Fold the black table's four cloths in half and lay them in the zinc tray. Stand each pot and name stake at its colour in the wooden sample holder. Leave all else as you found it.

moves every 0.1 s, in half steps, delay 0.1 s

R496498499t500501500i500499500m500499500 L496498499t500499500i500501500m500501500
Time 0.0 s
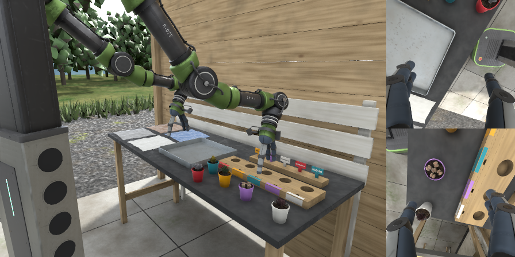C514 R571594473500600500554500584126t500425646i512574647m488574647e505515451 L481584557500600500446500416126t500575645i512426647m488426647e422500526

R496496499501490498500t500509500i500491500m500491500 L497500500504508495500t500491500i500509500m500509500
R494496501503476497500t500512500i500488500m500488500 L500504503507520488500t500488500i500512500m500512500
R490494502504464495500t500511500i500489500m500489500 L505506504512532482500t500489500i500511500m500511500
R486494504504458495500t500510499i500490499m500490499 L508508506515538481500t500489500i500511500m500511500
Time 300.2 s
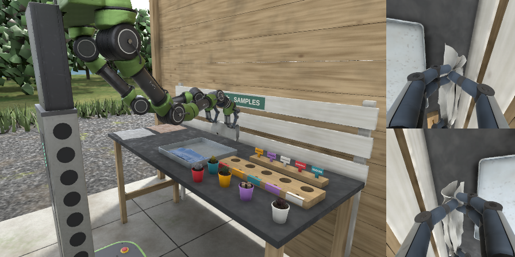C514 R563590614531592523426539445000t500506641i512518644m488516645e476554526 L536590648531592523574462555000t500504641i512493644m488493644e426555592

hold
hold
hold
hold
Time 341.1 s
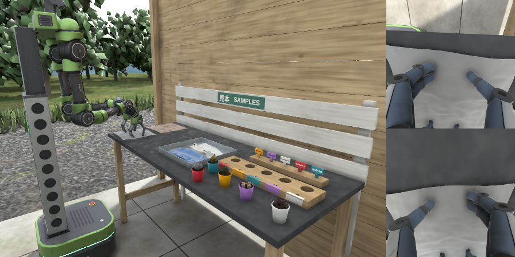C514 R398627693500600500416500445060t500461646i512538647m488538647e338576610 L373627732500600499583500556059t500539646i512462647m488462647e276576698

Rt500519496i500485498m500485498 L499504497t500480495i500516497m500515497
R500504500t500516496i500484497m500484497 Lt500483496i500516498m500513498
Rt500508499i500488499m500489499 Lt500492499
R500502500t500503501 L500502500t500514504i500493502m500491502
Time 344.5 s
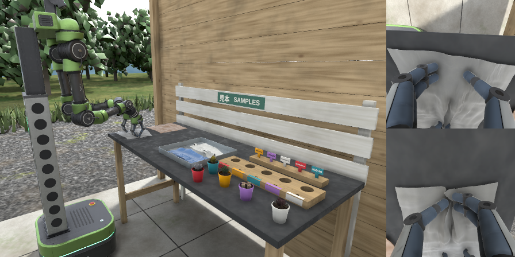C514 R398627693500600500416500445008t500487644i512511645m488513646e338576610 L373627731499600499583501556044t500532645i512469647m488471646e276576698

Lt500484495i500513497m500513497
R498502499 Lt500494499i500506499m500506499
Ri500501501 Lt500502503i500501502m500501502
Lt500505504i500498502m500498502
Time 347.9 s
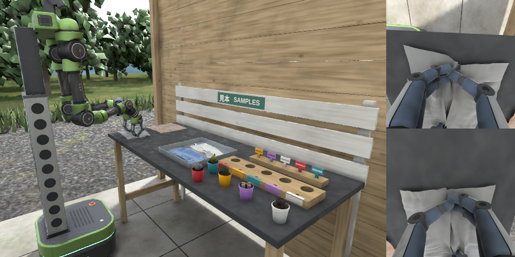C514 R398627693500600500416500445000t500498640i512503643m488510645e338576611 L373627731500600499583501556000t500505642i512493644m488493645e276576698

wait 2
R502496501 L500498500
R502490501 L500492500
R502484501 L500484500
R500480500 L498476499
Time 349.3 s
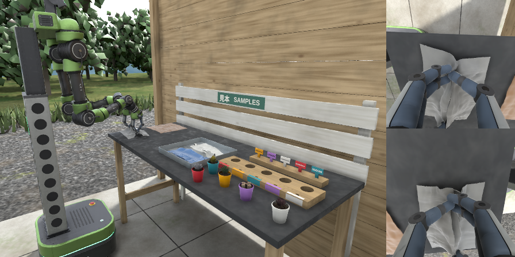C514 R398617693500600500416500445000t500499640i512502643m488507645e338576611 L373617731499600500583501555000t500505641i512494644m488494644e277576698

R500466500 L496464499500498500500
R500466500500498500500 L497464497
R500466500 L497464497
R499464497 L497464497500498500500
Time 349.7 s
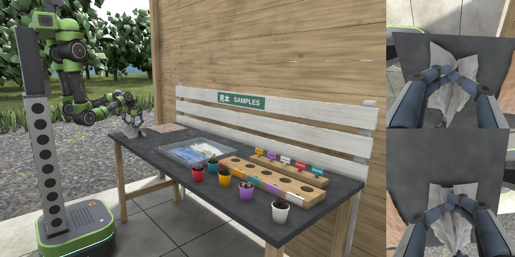C514 R399611694501600500417501444000t500499640i512502643m488507645e339576612 L373611731499600500583501556000t500505641i512494644m488494644e277576699

R499464497500498500500 L496464499
R498464499 L496462499
R500464500500498500500 L496462499500498500500
R500464500 L495464496
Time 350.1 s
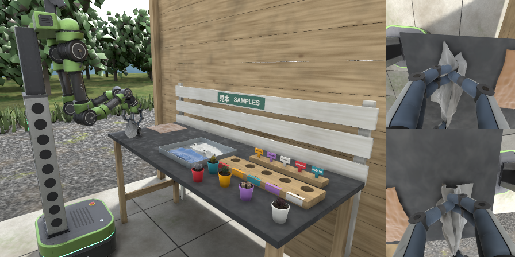C514 R399605693501600500418501443000t500499640i512502643m488507645e340576613 L372605731500600500582501557000t500505641i512494644m488494644e279576699

R495466494500498500500 L490468493500498500500
R490470491 L485472489
R483474486500498500500 L479474485500498500500
R481474486 L478476483
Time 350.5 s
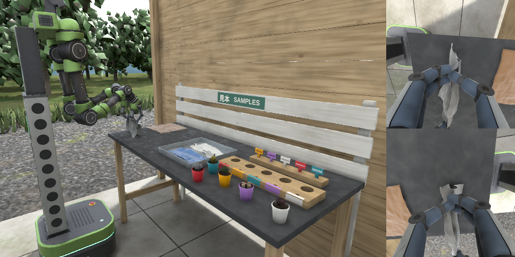C514 R398600693501600500418501443000t500499640i512502643m488507645e340576615 L371600730500600500582500558000t500505641i512494644m488494644e279576699

R479476485500498500500 L478476483500498500500
R481476486 L479478485
R481478486499498502500 L479478485500498500500
R481480486499498502500 L481478486
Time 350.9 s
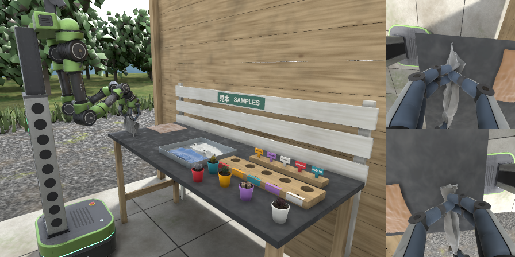C514 R395596691501600500419501442000t500499640i512502643m488507645e339576613 L367596727500600500581500558000t500505641i512494644m488494644e277576698

R483480486 L479480485
R483480486500498500500 L481480486500498500500
R485480489 L481482486
R485482489 L483482488
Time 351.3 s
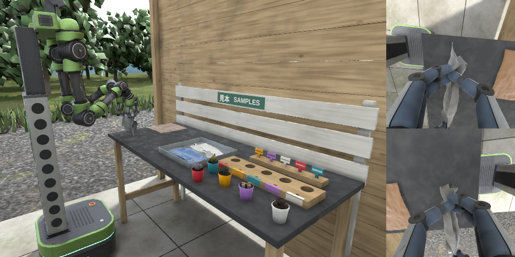C514 R392593688500600500419500441000t500499640i512502643m488507645e339576612 L364593725500600500581500559000t500505641i512494644m488494644e275576698

R487484489500498500500 L485484489
R487486489 L487486489
hold
L495494496500498500500
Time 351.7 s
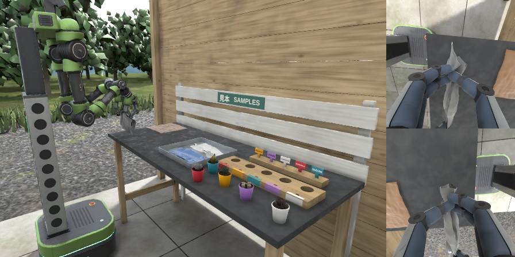C514 R390590687500600500420500440000t500499640i512502643m488507645e338576611 L362590723500600500580500560000t500505641i512494644m488494644e274576698

hold
R498498499 L498498499
hold
hold
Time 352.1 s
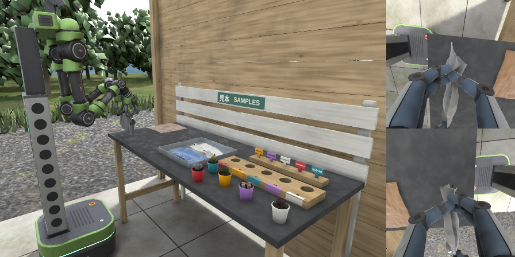C514 R390590687500600500420500440000t500499640i512502643m488507645e338576611 L362590723500600500580500560000t500505641i512494644m488494644e274576698

hold
hold
hold
hold
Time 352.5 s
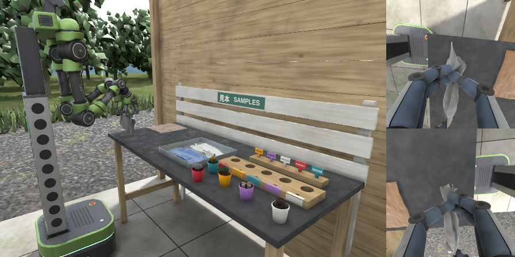C514 R390590687500600500420500440000t500499640i512502643m488507645e338576611 L362590723500600500580500560000t500505641i512494644m488494644e274576698

hold
B500497500
B499491500
B499483500
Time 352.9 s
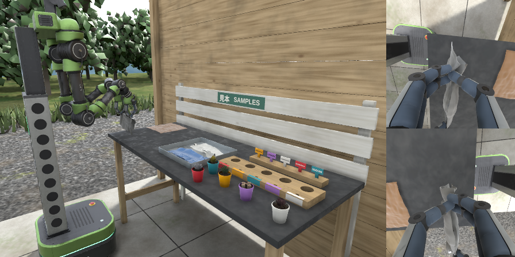C514 R390590686500600500420500440000t500499640i512502643m488507645e338576610 L362590722500600499580500560000t500505641i512494644m488494644e274576697

B499476501
B499470501
B498464501
B498458500
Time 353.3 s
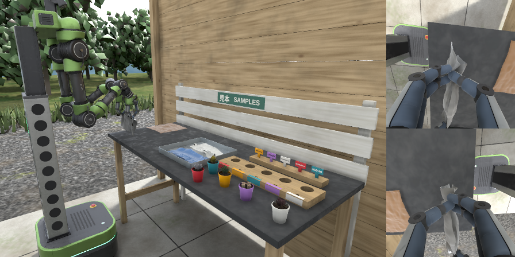C514 R396590677500600500420500440000t500499640i512502643m488507645e343576603 L368590713500600499580500560000t500505641i512494644m488494644e279576689

B498452501
B498447501
B498443501
B497439501
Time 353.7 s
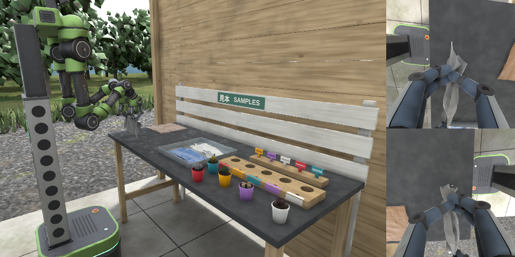C514 R407590660500600500420500440000t500499640i512502643m488507645e354576586 L379590696500600499580500561000t500505641i512494644m488494644e290576673

B497435501
B497432501
B497430501
B497428501
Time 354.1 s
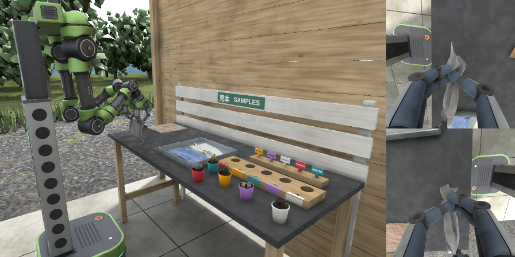C514 R422590637500600500420500439000t500499640i512502643m488507645e369576563 L394590673500600500579500561000t500505641i512494644m488494644e304576650

B497427501
B497426502
B497427502
B497428501
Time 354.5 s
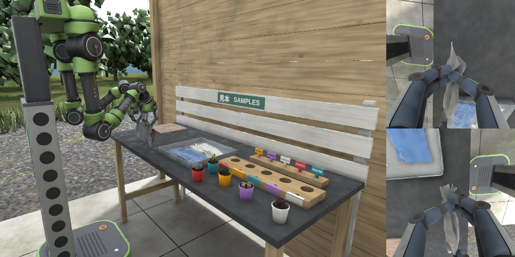C514 R439590611500600500421500439000t500499640i512502643m488507645e386576538 L411590647500600500579500561000t500505641i512494644m488494644e321576624

B497430501
B497432501
B497435501
B497438501
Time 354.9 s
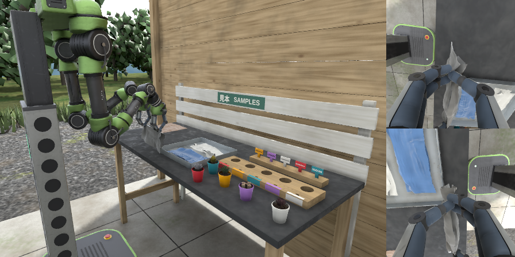C514 R456590586500600500421500439000t500499640i512502643m488507645e403576513 L427590622500600500579500561000t500505641i512494644m488494644e338576599

B498442501
B498446501
B498452501
B498457501
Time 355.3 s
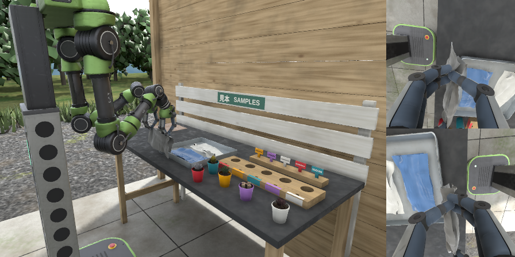C514 R469590566500600500421500439000t500499640i512502643m488507645e417576492 L441590602500600500579500562000t500505641i512494644m488494644e352576578

R496498501 B498463501
B499469501
B499476500
B499483500
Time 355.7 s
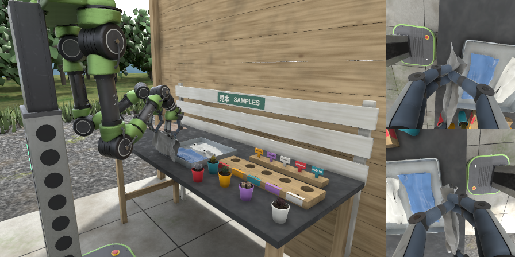C514 R478590554500600500421500438000t500499640i512502643m488507645e426576479 L449590590500600500579500562000t500505641i512494644m488494644e360576564

B499490500
hold
hold
hold
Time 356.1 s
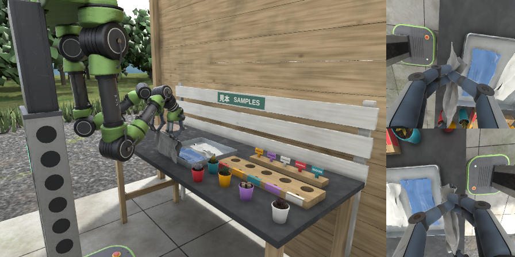C514 R479590551500600500421500438000t500499640i512502643m488507645e429576474 L451590587500600500579500562000t500505641i512494644m488494644e363576560

hold
hold
hold
hold
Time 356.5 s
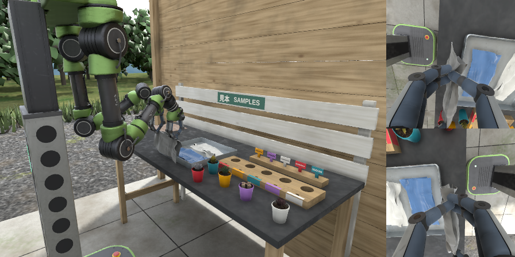C514 R479590552500600500421500438000t500499640i512502643m488507645e429576475 L451590587500600500579500562000t500505641i512494644m488494644e363576560

hold
hold
hold
hold
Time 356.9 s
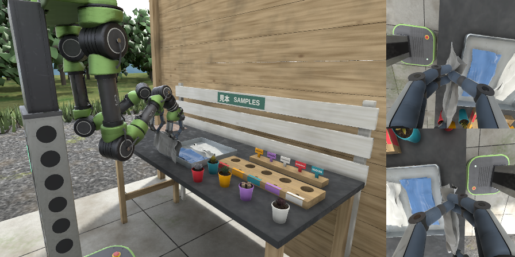C514 R479590551500600500421500438000t500499640i512502643m488507645e429576474 L451590587500600500579500562000t500505641i512494644m488494644e363576560

R497504497 L497504497
R496510494 L495510496
R492516493 L494516494500502500500
R492518493500502500500 L494518494
R490520492 L492520493
